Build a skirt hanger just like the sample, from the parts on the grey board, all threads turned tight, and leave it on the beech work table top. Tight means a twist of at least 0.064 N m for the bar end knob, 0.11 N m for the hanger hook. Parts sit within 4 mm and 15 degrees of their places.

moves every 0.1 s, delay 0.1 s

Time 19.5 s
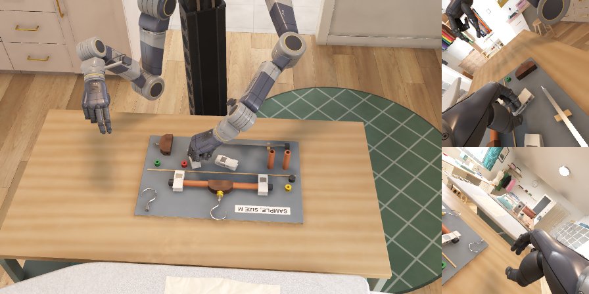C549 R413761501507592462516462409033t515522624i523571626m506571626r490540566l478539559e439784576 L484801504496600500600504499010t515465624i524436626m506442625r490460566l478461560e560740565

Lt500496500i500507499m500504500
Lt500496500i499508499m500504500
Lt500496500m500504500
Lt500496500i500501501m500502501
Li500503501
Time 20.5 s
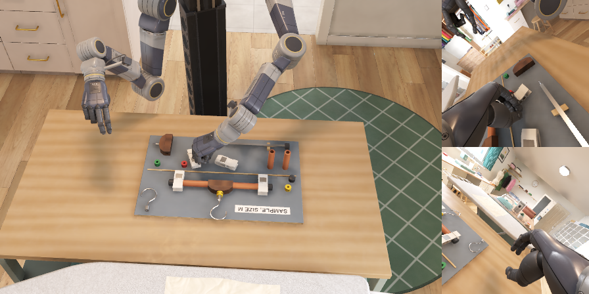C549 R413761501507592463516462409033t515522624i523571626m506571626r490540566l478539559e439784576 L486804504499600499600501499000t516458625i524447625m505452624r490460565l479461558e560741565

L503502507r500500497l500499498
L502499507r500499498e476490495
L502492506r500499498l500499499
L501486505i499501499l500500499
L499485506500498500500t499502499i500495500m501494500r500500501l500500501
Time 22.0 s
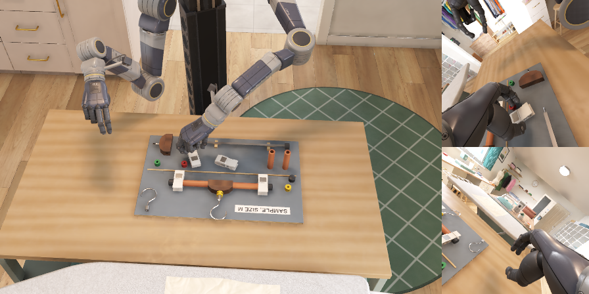C549 R413761501507593463516462409033t515522624i523571626m506571626r490540566l478539559e439784576 L477798511501600501597499525041t515481624i524425625m506425625r490460566l478461559e567735565

hold
hold
L502502502
L502503502
L502505502499499501500
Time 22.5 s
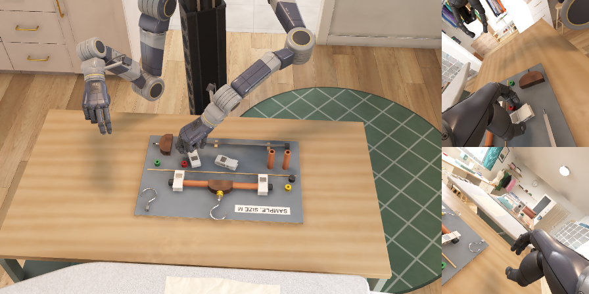C549 R413761501507593463516462409033t515522624i523571626m506571626r490540566l478539559e439784576 L476798511501600501597499525041t515481624i524425625m506425625r490460566l478461559e567735565

L503508502
L503510503
L503510503
L502510502
L502510502
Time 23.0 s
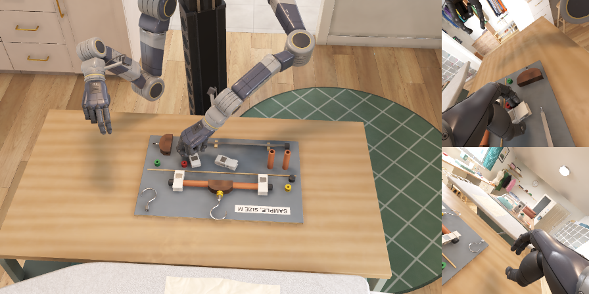C549 R413761501507593463516462409033t515522624i523571626m506571626r490540566l478539559e439784576 L477803511500600500596500526041t515481624i524425625m506425625r490460566l478461559e567738565

L503508503
L506506503
L508503503
L508502502
L507501500
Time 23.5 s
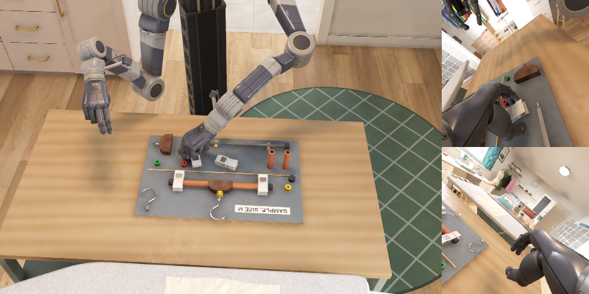C549 R413761501507593463516462409033t515522624i523571626m506571626r490540566l478539559e439784576 L479805512500600500597500526041t515481624i524425625m507425625r490460566l478461559e568740566

L506500497
L505500493
L505501490
L504501490
L503500492
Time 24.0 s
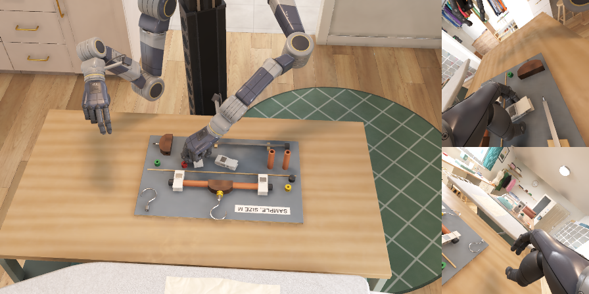C549 R413761501507593463516462409033t515522624i523571626m506571626r490540566l478539559e439784576 L481805506500600500597500526041t515481624i524425625m507425625r490460566l478461559e566740566

L503500495
L503500498
hold
hold
Lt500496500i500504500m500504500
Lt500495500i500505500m500505500
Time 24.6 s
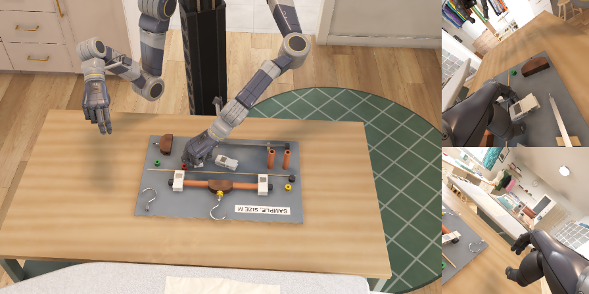C549 R413761501507593463516462409033t515522624i523571626m506571626r490540566l478539559e439784576 L481805504500600500597500526041t515481624i524425625m507425625r490460566l478461559e564740566

Lt500495500i500505500m500505500
Lt500496500i500505500m500505500
Lt500496500i500505500m500505500
Lt500496500i500505500m500505500
Lt499500500i499500500m500501500
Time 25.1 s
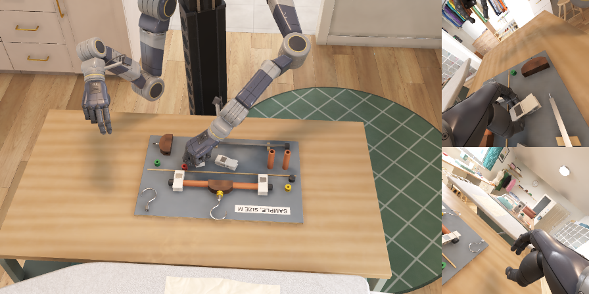C549 R413761501507593463516462409033t515522624i523571626m506571626r490540566l478539559e439784576 L481805504500600500597500526027t515475625i524433626m507433626r490460566l478461559e564740566

Lt500491498i499504499m500504498r500500499l500500499
Lt501481494i499508497m499508496r500500497l501500497
Lt503474491i499512496m499511495
Lm499511496r500500497l501499497
Li498512497m500512496r500500497l501499498
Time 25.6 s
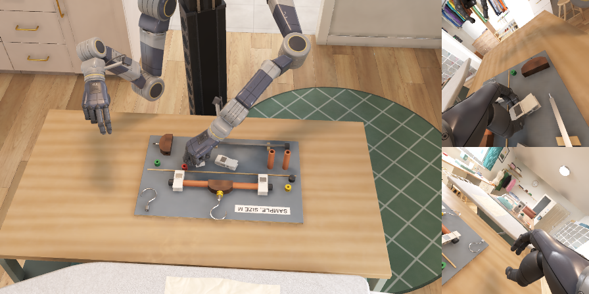C549 R413761501507593463516462409033t515522624i523571626m506571626r490540566l478539559e439784576 L481805504500600500597500526023t515473624i524434625m506434625r491460563l479461556e564740566

Lt502477493l500500498
Lr500500497l500500498
hold
Lr499499497l500499498
L502497502
L502492503e478489494
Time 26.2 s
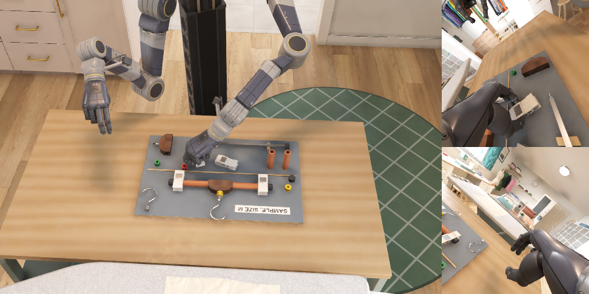C549 R413761501507593463516462409033t515522624i523571626m506571626r490540566l478539559e439784576 L481805504500600500597500526024t515473624i524434625m507434625r490460558l479460553e564740566

L503484504500497500500t502476492r500499499l500499498
L504477504500493501500
L506474508500485501500
L508475511499478500500r500499499
L509480513499475500500e500466493
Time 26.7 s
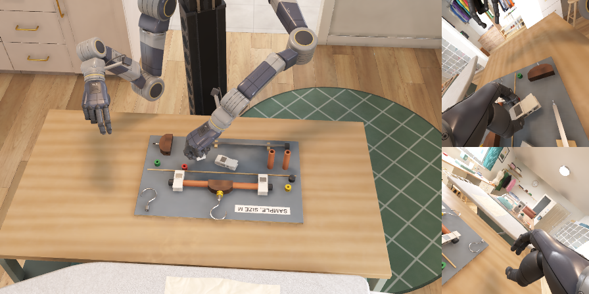C549 R413761501507593463516462409033t515522624i523571626m506571626r490540566l478539559e439784576 L482795506500600500591500542023t515473624i524434625m507434625r490458557l478459551e574731565

L508485513500473501500e492468492
L508487513500471501500e487477493
L509489513501470501500e483481493
L510489513500469501500
L510489515500467500500
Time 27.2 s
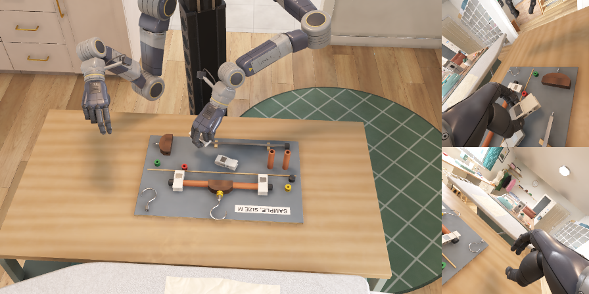C549 R413761501507593463516462409033t515522624i523571626m506571626r490540566l478539559e439784576 L487786512500600499557501582023t515473624i524434625m507434625r490458556l478459551e579717565

L509489516500466500500
L507489516499466501500e463494489
L506492517500466501500e455496488
L503495518500467500500e450500488
L499499518500467500500e445505489
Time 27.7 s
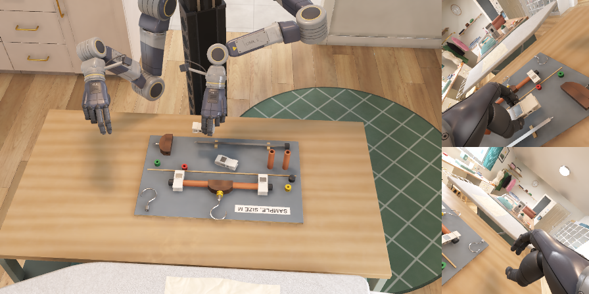C549 R413761501507593463516462409033t515522624i523571626m506571626r490540566l478539559e439784576 L490780520499600497498503600023t515473624i524434625m507434625r490458556l478459551e571713563

L495503517500466500500e439507491
L492507516501466500500e436513495
L489510513501466501500e433516499
L488514511500466501500e433518504
L488514509500467500500e431517508
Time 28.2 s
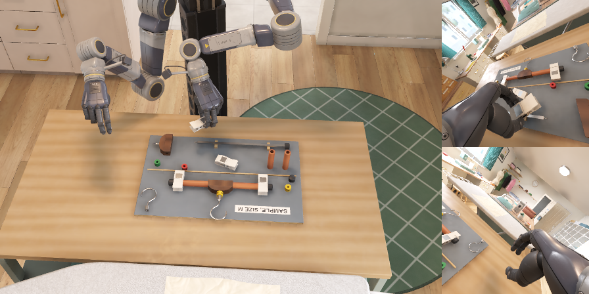C549 R413761501507593463516462409033t515522624i523571626m506571626r490540566l478539559e439784576 L485783527500600497439503579023t515473624i524434625m507434625r490458556l478459551e548720561

Re491498495 L489515509500467500500e433517513
L488515508500467500500e435517519
L487517509500470500500e434515524
L484521513500475501500e432514528
L483523515500481501500
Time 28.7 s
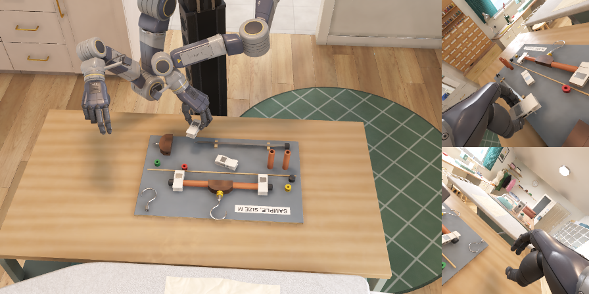C549 R413761501507593463516462409033t515522624i523571626m506571626r490540566l478539559e439785576 L477791531502600497405503530023t515473624i524434625m507434625r490458556l478459551e526728567

L484526516501490501500
L487526518501497501500
L492521518
L495514517
L496506517
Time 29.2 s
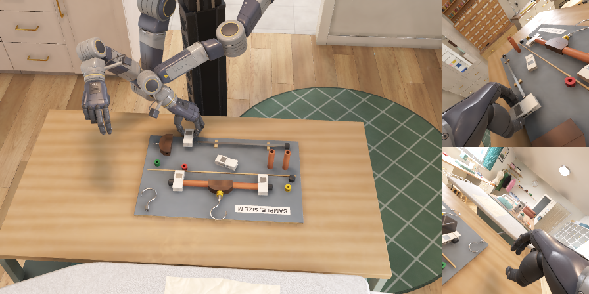C549 R413761501507593463516462409033t515522624i523571626m506571626r490540566l478539559e439785576 L472804532503600498400504509023t515473624i524434625m507434625r490458556l478459551e514734575

hold
hold
L496499518
hold
hold
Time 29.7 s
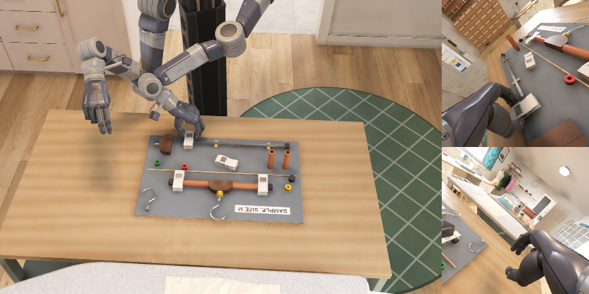C549 R413761501507592463516462409033t515522624i523571626m506571626r490540566l478539559e439785576 L472805532503600497400503509023t515473624i524434625m507434625r490458556l478459551e514735574

hold
L495499518502506502500
L496499517
L496498517502507502500
L497498517503507502500
L498499517
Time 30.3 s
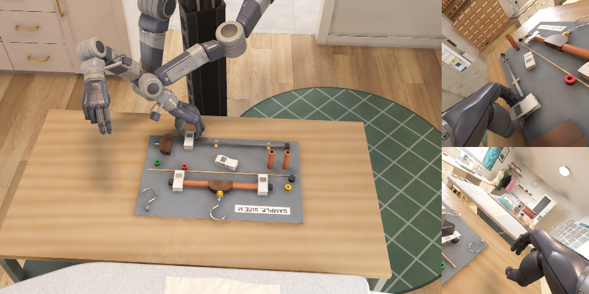C549 R413761501507592463516462409033t515522624i523571626m506571626r490540566l478539559e439785576 L473805532502600499400502509023t515473624i524434625m507434625r490458556l478459551e514734574

L500500516
L501500516
L502499515
L504499514
L505499514501505502500
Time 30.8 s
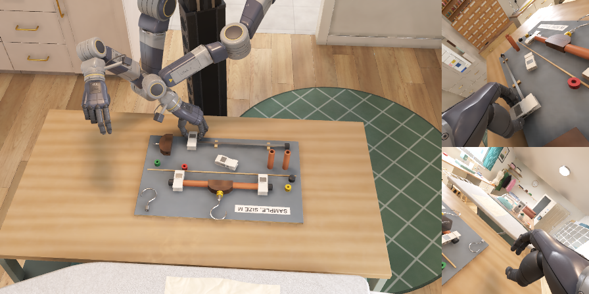C549 R413761501507592463516462409033t515522624i523571626m506571626r490540566l478539559e439785576 L476805531502600499400502509023t515473624i524434625m507434625r490458556l478459551e519735572

L508500512
L510500510501504501500
L511500509
L511500508
L509500508500503500500
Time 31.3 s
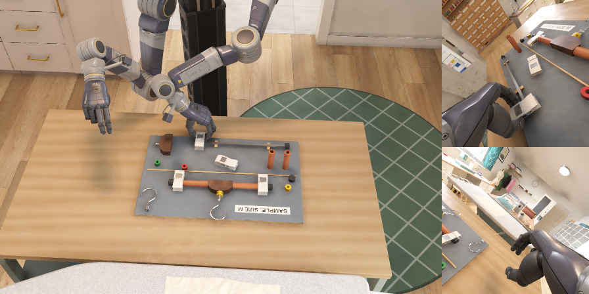C549 R413761501507592463516462409033t515522624i523571626m506571626r490540566l478539559e439785576 L483805531501600500400501509023t515473624i524434625m507434625r490458556l478459551e528736568

L506500508500502500500
L503500507
hold
hold
L501495506501502503500
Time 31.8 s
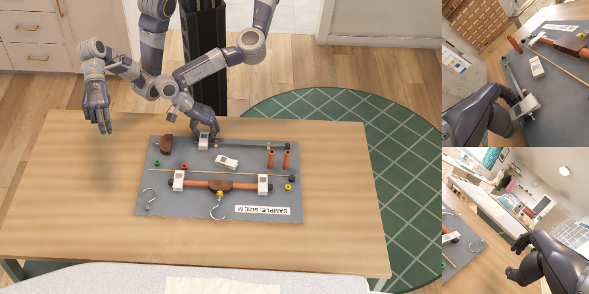C549 R413761501507592463516462409033t515522624i523571626m506571626r490540566l478539559e439785576 L485805531502600499400502509023t515473624i524434625m507434625r490458556l478459551e530736567

L504489505502501505500
L508478502502500509500
L511469502503500513500
R503500501 L515462502503501515500
R506499501500499500500 L518460501502501517500e524485494
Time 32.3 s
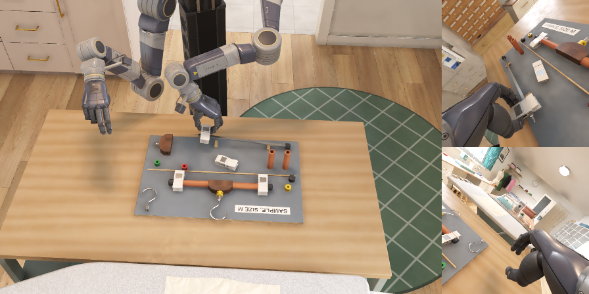C549 R413761501507592463516462409033t515522624i523571626m506571626r490540566l478539559e439785576 L488792531483598503402483509023t515473624i524434625m507434625r490458556l478459551e547733563

R516498501501497499500 L521461500502500518500e525482495
R528497500502494499500 L524462500501500518500e527479497
R541495500504491498500 L527463499501500518500e530476500
R551493499505489498500 L529466499502500518500e529478503
R556493499505488498500 L532468500502500518500e527486506
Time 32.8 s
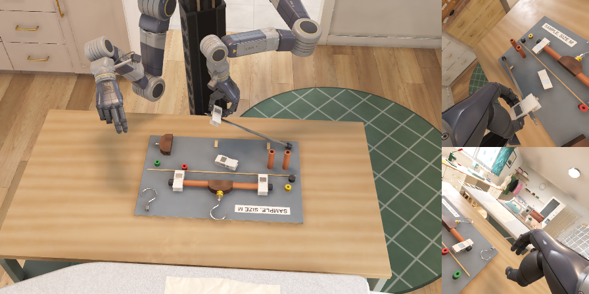C549 R430759501514594469527466410033t515522624i523571626m506571626r490540566l478539559e440784574 L499770530450587506414450509023t515473624i524434625m507434625r490458556l478459551e576724565

R558494499505488498500 L534470500502500518500
R558494499505488499500 L536472499502500518500
R558495499505488500500 L537475499501500518500
R558497499505488501500 L538477499501500518500
R559499499505488501500 L539479499502500518500
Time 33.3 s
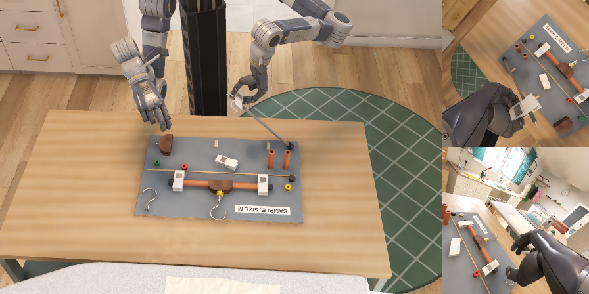C549 R462756500521596482546474415033t515522624i523571626m506571626r490540566l478539559e444781565 L518753529424564507436424507023t515473624i524434625m507434625r490458556l478459551e599728578

R559501499505488502500 L541481498502499518500e511506511
R559503499505489503500 L542483497501498518500e510505511
R559506499504489503500 L543486496500496518500
R559508499503489504500 L544489496500494519500
R558510499503489504500 L544493498500492519500
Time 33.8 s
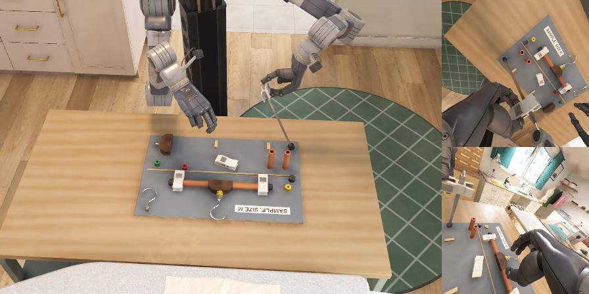C549 R494758499517598495565484426033t515522624i523571626m506571626r490540566l478539559e453776557 L540743527406534503466406503023t515473624i524434625m507434625r490458556l478459551e610738593

R557511500503490504500 L544496500500492518500i499512496m498513495r500499500
R557514500502490505500 L542498501499492517500
R557516500501490505500 L537500503499493515500e500511509
R556517500500490505500 L526501503499495511500e500505504
R556519500500491506500 L516501502499497507500e498502497
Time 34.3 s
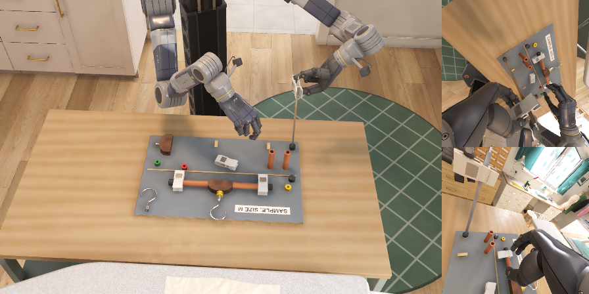C549 R525766499508600501579494440033t515522624i523571626m506571626r490540566l478539559e464771551 L560740526401505489495400502023t515473624i524435625m505434625r490457556l478459551e613747605

R553522500499492505500 L508501502
R550525500499493504500
R543529500499495503500
R534530500499497501500
R522525500499498500500
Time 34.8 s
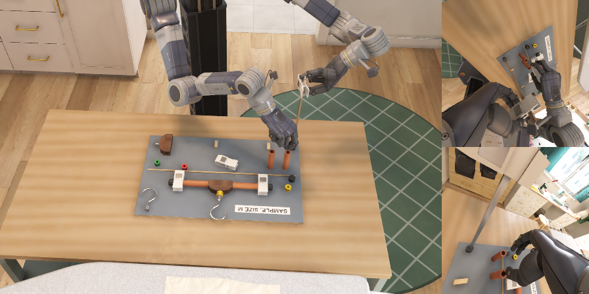C549 R549780499500600501586501449033t515522624i523571626m506571626r490540566l478539559e475766549 L561740526401502488498400502023t515473624i524435625m505434625r490457556l478459551e614748606

R512517500
R506509500
hold
hold
hold
hold
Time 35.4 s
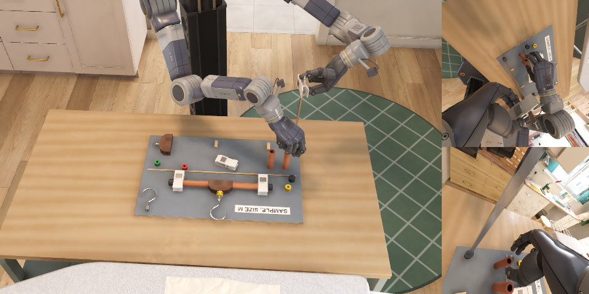C549 R553784498500600500587500450033t515522624i523571626m506571626r490540566l478539559e476767550 L561740527401502488498400502023t515473624i524435625m505434625r490457556l478459551e614748606

hold
R500501501 L502502500
hold
Lt501477493m500512496
hold
hold
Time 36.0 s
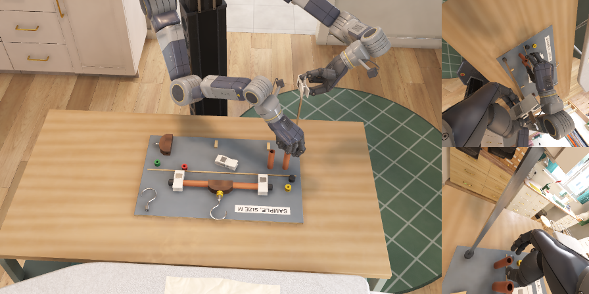C549 R552784498500600500587500450033t515522624i523571626m506571626r490540566l478539559e476767550 L561740526401502488498400502023t515473624i524435625m505434625r490457556l478459551e613748606

R501501501
R501502501
R501504501
R502506502
R502509502
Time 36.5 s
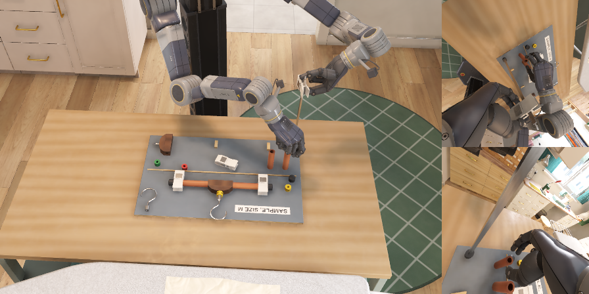C549 R552785498500600500587500450033t515522624i523571626m506571626r490540566l478539559e476767551 L561740526401502488498400502023t515473624i524435625m505434625r490457556l478459551e614748606

R501511502
R501512501
R501511501
R501508501
R501506501
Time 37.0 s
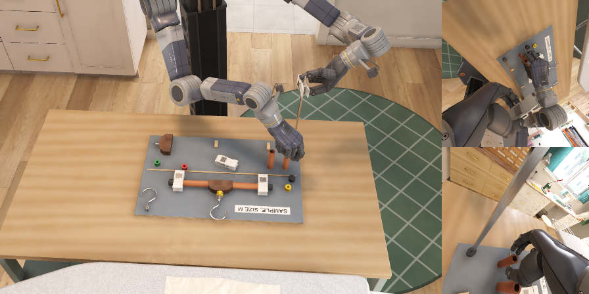C549 R552791499500600500587500450033t515522624i523571626m506571626r490540566l478539559e475769552 L561740526401502488498400502023t515473624i524435625m505434625r490457556l478459551e613748606

hold
hold
Rt500504500i500495500m500495500
Rt500505500i500494500m500494500
Rt500505500i500494500m500494500
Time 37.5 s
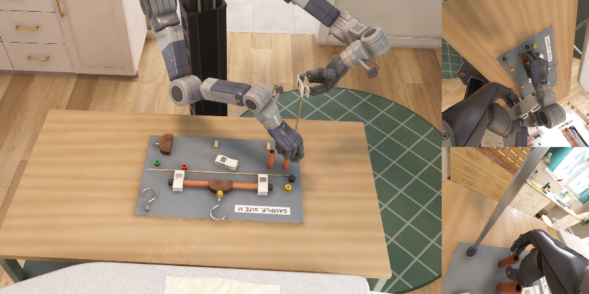C549 R552791499500600500587500450027t515525624i524567626m506567626r490540566l478539559e475770553 L561740526401502488498400502023t515473624i524435625m505434625r490457556l478459551e613748606

Rt500504500i500494500m500494500
Rt500504500i500494500m500494500
Rt500504500i500494500m500494500
Rt500504500i500494499m500494499
Rt500499500i500494499m500494499
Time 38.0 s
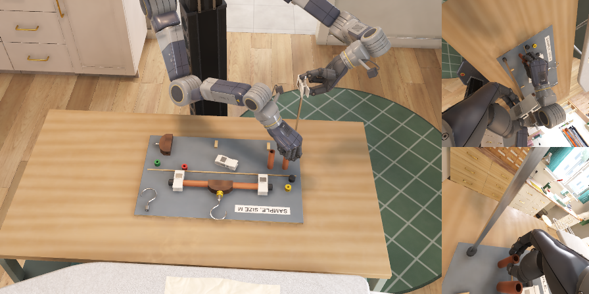C549 R552791499500600500587500450014t515530625i524559626m506559626r490540566l478539559e475770553 L561740526401502488498400502023t515473624i524435625m505434625r490457556l478459551e613748606

Rt500503499i500498499m500498499
Rt501510497i499497499m500497498r500500498l501500499
Rt501518495i499496498m500496497r500500497l501500497
Rt501517495i499494498m500493497
Ri499492498r500500497l501500497
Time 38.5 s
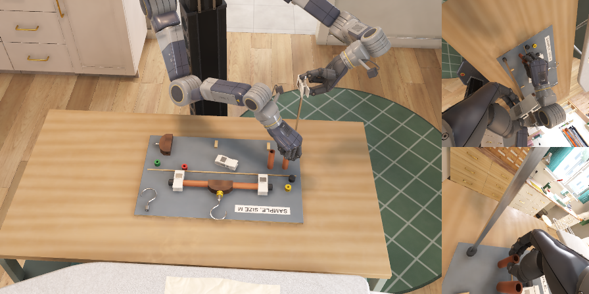C549 R552791499500600500587500450011t516532624i524558625m506558625r490540563l479540557e475770553 L561740526401502488498400502023t515473624i524435625m505434625r490457556l478459551e613748606

Ri498492497r500500497
Rm499492496l500500498
Rr500500497l500500498
hold
Rr500501497l500501498
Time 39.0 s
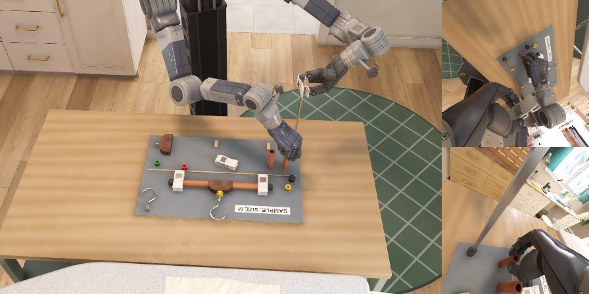C549 R552791499500600500587500450010t516532624i524558625m505558625r490540560l479540554e475770553 L561740526401502488498400502023t515473624i524435625m505434625r490457556l478459551e613748606

R501497501 L501503501
R501493501 L501506501m500512495
R501484501r500501498l500501498 L501511501
R501474502 L501516502500499500500
R500463504500498499500e493490488 L501520502
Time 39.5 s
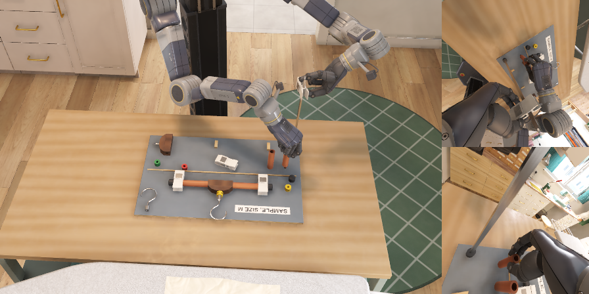C549 R552784499500600500587500450010t516532624i524558625m505558625r490541556l478541551e476767551 L561744526401502488498400502023t514474624i524435625m505435625r490457556l478459551e613751607

R499456507501496499500r499502499e493487485 L501521501
R497450509501495499500 L501521501500499499500
R496448511501494499500 L501521501
R495447512501493499500 L500519502499499500500
R495447513501492499500 L501517501t502476492i498511497
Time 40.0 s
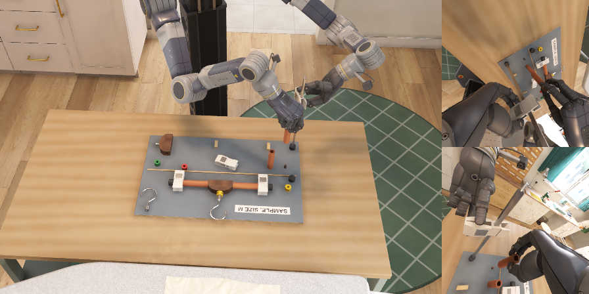C549 R550757504503600501591498459010t516532624i524558625m505558625r490543556l478541551e479757543 L561755527401502486497400503023t514474624i524435625m505435625r490457556l478459551e610756610

R496447513501492500500 L501513501
R496447513500492500500 L501509501
R496447513500492500500
R497447514500493501500
R500447515500493501500e494459483
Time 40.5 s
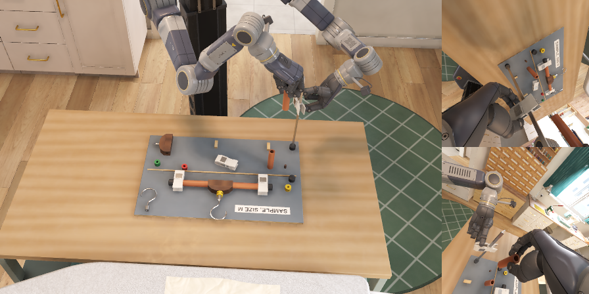C549 R547727511503600502596498473010t516532624i524558625m505558625r490543556l478541551e486738536 L561759526401502486497400503023t515473624i523435625m505434625r490457556l478459551e609758611

R503449515500493501500e486453481
R510455514499493502500e483453484
R519464514499494502500e490458491
R527479513500495501500e498476498
R531494511500496500500t500515495m501493497
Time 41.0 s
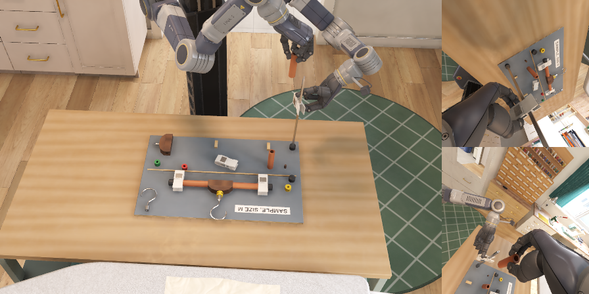C549 R553705518500600500599500485010t516532624i524557625m505558625r490543556l478541551e488713533 L561758527401502486497400503023t515473624i523435625m505434625r490457556l478459551e609758611

R524504506
R515508503
R507506501
R503502501
hold
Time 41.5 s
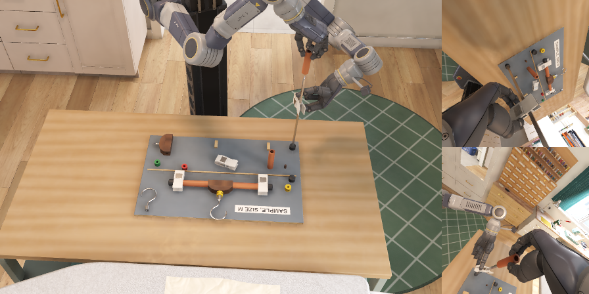C549 R560707519500600500599500486011t515532624i524558625m507558625r490543556l478541551e492713535 L561759526401502486497400503023t515473624i523435625m505434625r490457556l478459551e609758611

hold
hold
hold
R502501500
hold
R503501501
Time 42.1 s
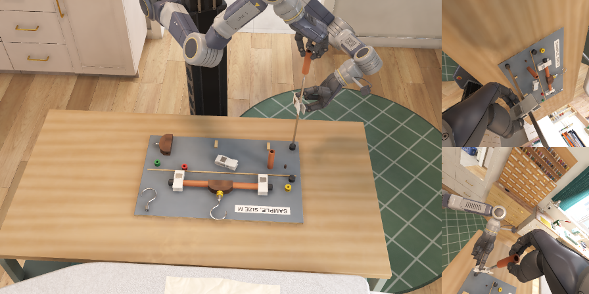C549 R560707519500600500599500486011t515532624i524558625m507558625r490543556l478541551e492713535 L561759527401502486497400503023t515473624i523435625m505434625r490457556l478459551e609758611

hold
hold
hold
R501500501499500500500
hold
R501502501499500500500
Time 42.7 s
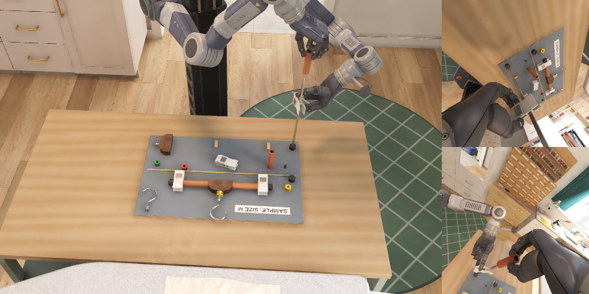C549 R561707520500600499599499486011t515532624i524558625m507558625r490543556l478541551e492713535 L561759527401502486497400503023t515473624i523435625m505434625r490457556l478459551e609758611

R501502502498500500500
R501503502497500500500
R501504502
R501505501499500500500
R501507501499500500500
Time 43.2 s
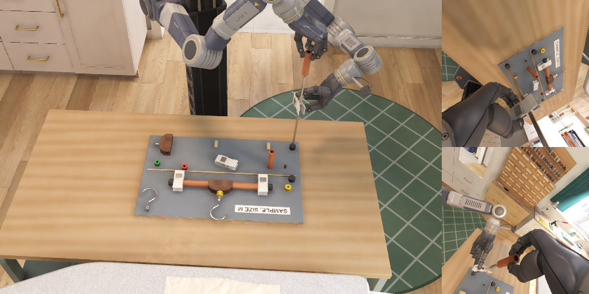C549 R560708520501600496599499486011t515532624i524558625m507558625r490543556l478541551e491715534 L561759527401502486497400503023t515473624i523435625m505434625r490457556l478459551e609758611

R502509501
R502510501
R502511501
R502512501
R502516501
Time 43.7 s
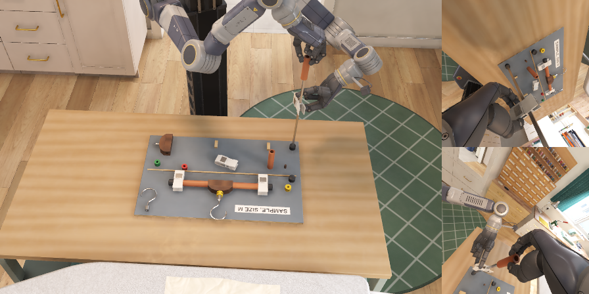C549 R560713520501600495599499486011t515532624i524558625m507558625r490543556l478541551e490720534 L561759527401502486497400503023t515473624i523435625m505434625r490457556l478459551e609758611

R502521501
R502525501t502515495i499493498m499492496
R501528500
R501529500
R502528501
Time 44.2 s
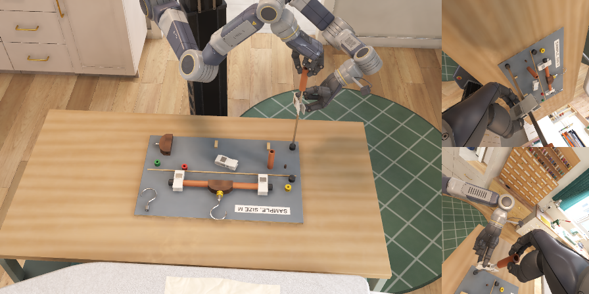C549 R560726520501600495599499486010t516533624i524558625m506558625r490543556l478541551e487731534 L561759527401502486497400503023t515473624i523435625m505435625r490457556l478459551e609758611

R502523501
R502518501
R501512501
R501507501
hold
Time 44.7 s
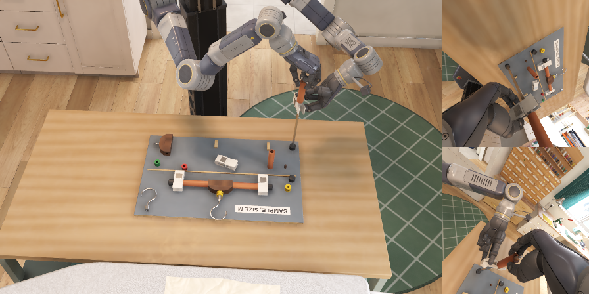C549 R560736520501600495599499486010t516533624i524558626m506558625r490543556l478541551e485738535 L561759527401502486497400503023t515473624i523435625m505435625r490457556l478459551e609758611

hold
hold
Rt500507498i499496499m500496499
Rt499500500i500499500m500499500
R502500501500500499500t500499500i500501500m500501500
R502499501t500498500i500503500m500503500
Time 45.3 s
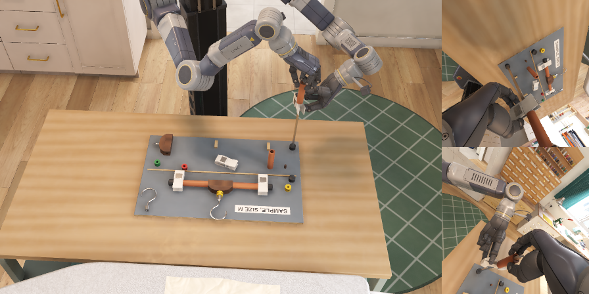C549 R560736520501600495599498486013t516531624i525558626m506559626r490543556l478541551e485738535 L561759527401502486497400503023t515473624i523435625m505434625r490457556l478459551e609758611

R502493501t500497500i500504500m500504500e485499493
R502485501t500492500i501511500m500510500r500499502l500499501
R501475501t500491500i499512499m500512499r501497503l501497503
R499467501500501501500t499494500m500509499r500499505l501498505
R490470500502506502500i499504500m500504500r500499503
